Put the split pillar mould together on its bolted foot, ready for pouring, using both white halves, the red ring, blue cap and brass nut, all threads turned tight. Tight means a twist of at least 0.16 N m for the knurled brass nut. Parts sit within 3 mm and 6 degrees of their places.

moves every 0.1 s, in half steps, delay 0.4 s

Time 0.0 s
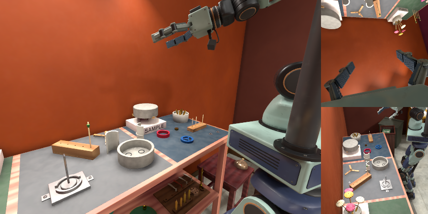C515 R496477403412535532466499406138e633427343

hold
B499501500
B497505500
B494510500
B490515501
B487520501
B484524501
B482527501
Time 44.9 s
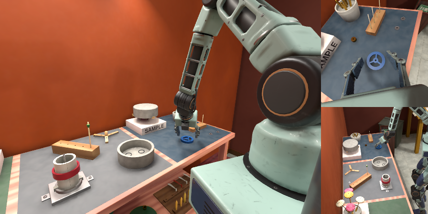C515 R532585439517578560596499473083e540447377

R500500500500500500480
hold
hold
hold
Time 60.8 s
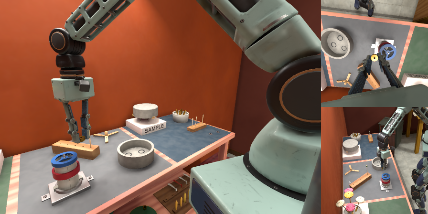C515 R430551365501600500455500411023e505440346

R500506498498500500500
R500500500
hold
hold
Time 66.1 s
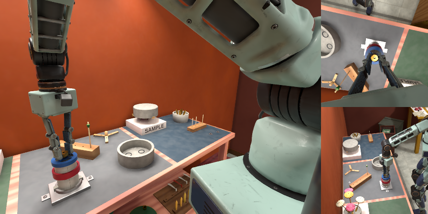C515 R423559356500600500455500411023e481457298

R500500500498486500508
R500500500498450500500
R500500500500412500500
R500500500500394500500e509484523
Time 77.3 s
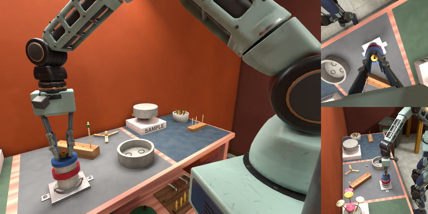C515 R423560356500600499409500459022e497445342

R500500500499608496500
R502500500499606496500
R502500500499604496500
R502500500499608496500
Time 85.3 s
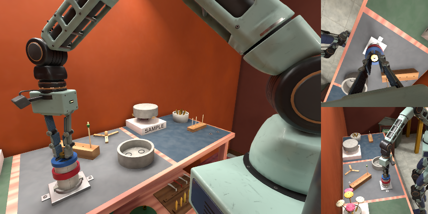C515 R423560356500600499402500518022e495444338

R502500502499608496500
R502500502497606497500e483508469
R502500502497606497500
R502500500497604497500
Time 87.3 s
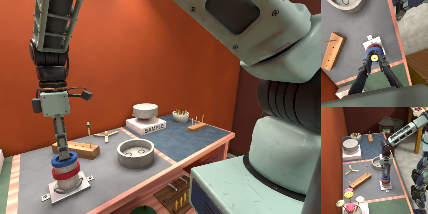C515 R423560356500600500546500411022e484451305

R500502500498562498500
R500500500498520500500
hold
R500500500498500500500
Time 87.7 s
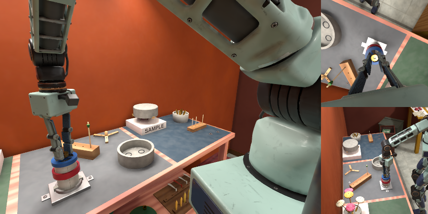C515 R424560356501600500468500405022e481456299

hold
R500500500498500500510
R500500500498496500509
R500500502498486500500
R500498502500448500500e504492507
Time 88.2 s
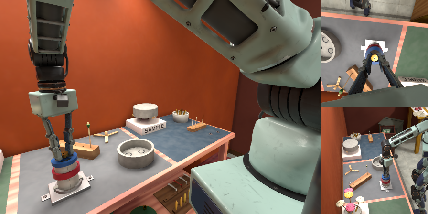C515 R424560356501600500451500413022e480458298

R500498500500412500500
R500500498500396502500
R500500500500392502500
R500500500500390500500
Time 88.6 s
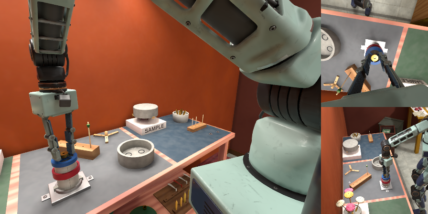C515 R424560357501600499460500408032e480457299

R500500500500392500500e510484527
R500500502500390500500
R500500500500390502500
R500500500498392502500
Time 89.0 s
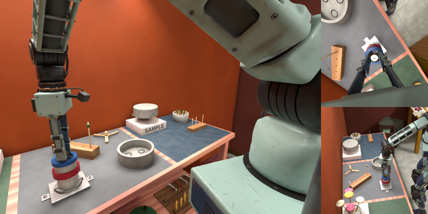C515 R424560356501600500537499407032e483453303

R500500500500392500500e510488527
R500500500500390500500
R500500500500394500500
R500498502500394502500
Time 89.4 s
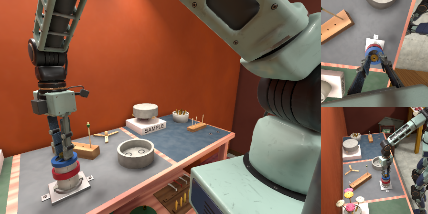C515 R423560356501600500593499464032e485449309

R500500500498392502500
R500500500500392500500e510494527
R500500500500394500500
R500500498500390500500
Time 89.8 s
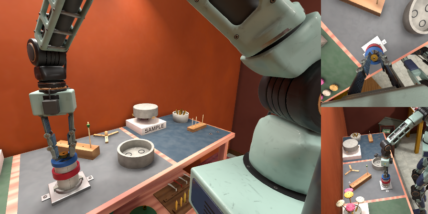C515 R423560356501600500590499544032e487446316

R500500502500390502500
R500500500498392502500e510496527
R500500500498394500500
R500500500500392500500
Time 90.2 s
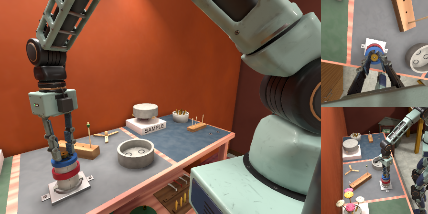C515 R423560356501600499529500596032e490445322

R500500500500392502500
R500500500500392502500
R500500500500390500500
R500500500500392500500
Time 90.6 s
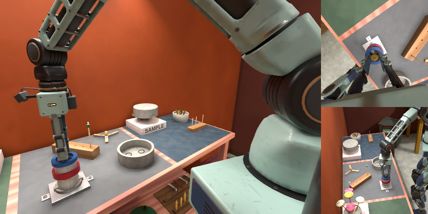C515 R423560356501600499449501586032e492444329

R500500500500394502500e507502525
R500500500498392502500
R500500500498392500500
R500500502500390500500
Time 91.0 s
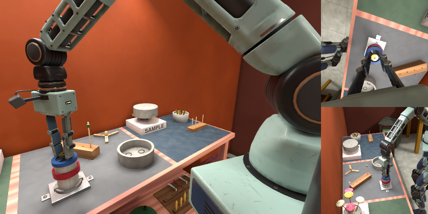C515 R423560356501600499402501521032e494444336

R500500500500398502481
R500500498500432502500
R500500500500468500500
R500502500500510500500
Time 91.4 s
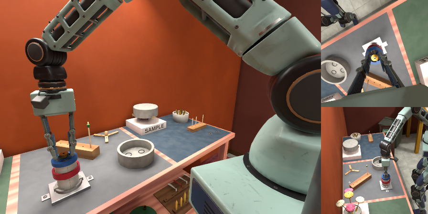C515 R423560356501600499418500442032e496445342

R500502500500544500500e494496483
R500502500500576498500
R500502500500598498500
R500502500500604498500
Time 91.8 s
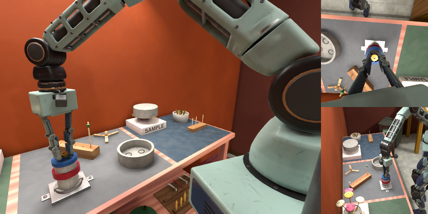C515 R423560356501600500449500414023e498446347

R500502500500606498500
R500502502502606498500e488496464
R502502502502606498500
R502502502499606496500
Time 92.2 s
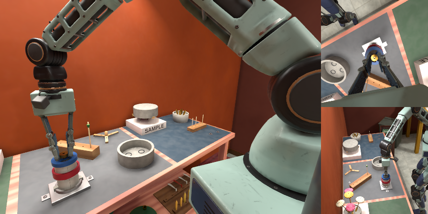C515 R423560356500600499409500459023e497445342

R502502502499606496500
R502502502499608496500
R502502500499606496500
R502502500499604496500e485506468
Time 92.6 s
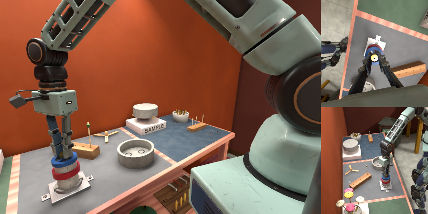C515 R423560356500600499407500538023e495444335

R502502500497608497500
R502500500497606497500
R502500500498606498500
R502500500498606498500e487508470
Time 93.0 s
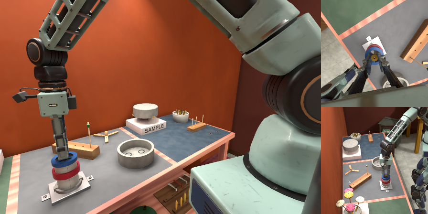C515 R423560356499600500463500593023e493443329

R502500500498606498500
R502500500498608498500
R502500500498608498500
R502500500500604498500
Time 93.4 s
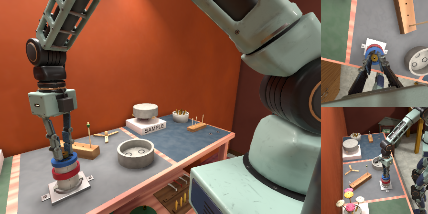C515 R423560356500600500542500591023e490444323

R502500500500606498500e487512466
R502500500500606498500
R502500498500606498500
R502500498500606498500
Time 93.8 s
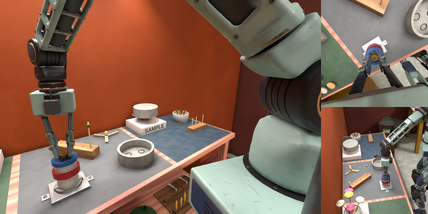C515 R423560356501600499595500532023e488446317

R502500498500606498500
R502500500500606498500e486522470
R502500500497608497500
R500500500497606497500
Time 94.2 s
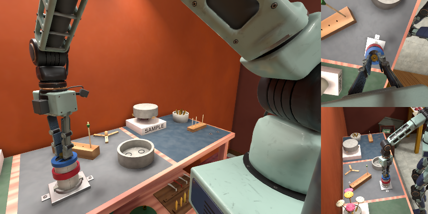C515 R423560356500600499588500453023e485449310

R500500500498606498500
R500500500498608498500e486526474
R500500500498602498500
R500500500498566500500
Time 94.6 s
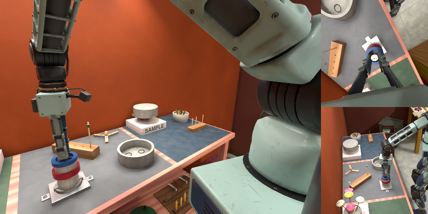C515 R423560356500600500528500404023e483452303

R500500500500526500500
hold
R500500500500504500500
R500500500500504500515
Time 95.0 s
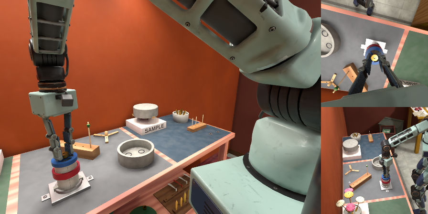C515 R423560356501600499457500410024e480458298

hold
hold
hold
R500498500
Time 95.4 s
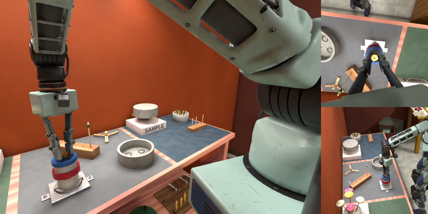C515 R423560356501600499453500412023e480458298

R500486500
R500468500
R502446500
R502428500
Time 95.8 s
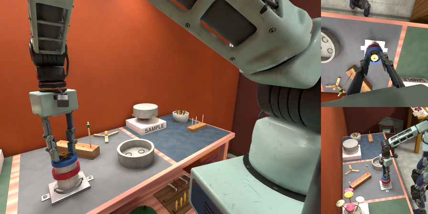C515 R423560356501600499451500413038e480458298

R500422500
R500424500
R500442500e512486497
R500462500
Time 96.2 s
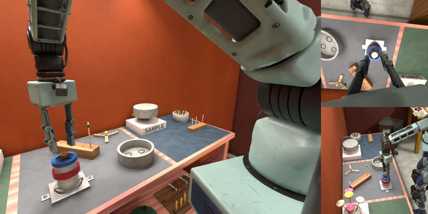C515 R424551356500600499451500413038e482455298

R498482500
R500494500
hold
hold
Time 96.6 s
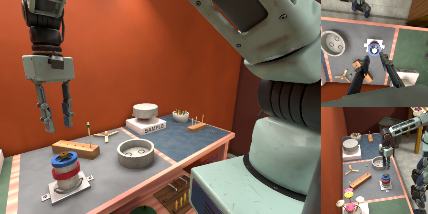C515 R424537356500600499451500413038e486450298

hold
hold
R500502502
hold
R500502500
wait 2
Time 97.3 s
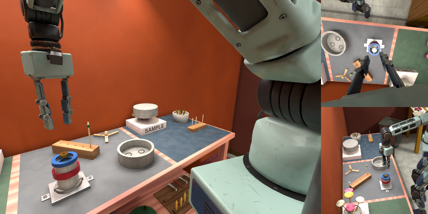C515 R424535356501600499451500413038e486449298

hold
hold
hold
hold
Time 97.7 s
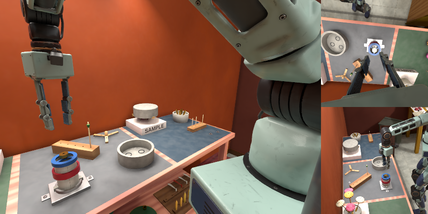C515 R424535356501600499451500413038e486449298

hold
hold
hold
hold
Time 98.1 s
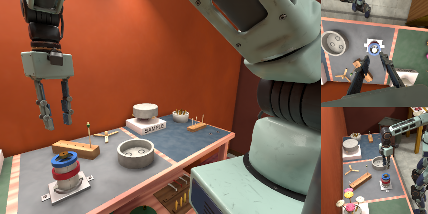C515 R424535356501600499451500413038e486449298

done
